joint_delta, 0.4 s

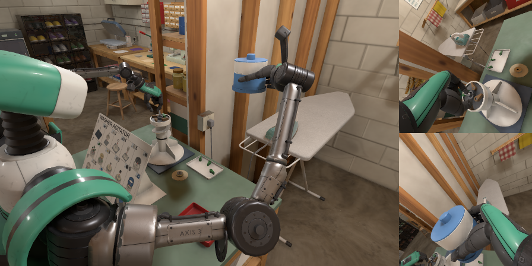R joints 81 39 -31 78 88 -66 58, 624 -152 523, 8 93 -37, 100 -9 -1, 91, tips 15 -11 123, 20 96 126, 3 95 126, -13 93 122, -28 94 107. L joints 132 66 -123 96 99 -52 -8, 560 323 280, 9 15 -98, -85 53 0, 6, tips 15 -32 124, 16 -61 125, 6 -43 74, -10 -40 66, -21 -39 59. Torso joints 294. Base. Camera -12 -541 738, 61 61 -50, 71 -71 0

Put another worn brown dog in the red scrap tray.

R500500500501500500501485t501535504i500480501m501488500r500497500l500501500 L477501496506484525508501t500500500i500499500m500500500r500500501l500500500 B500500500
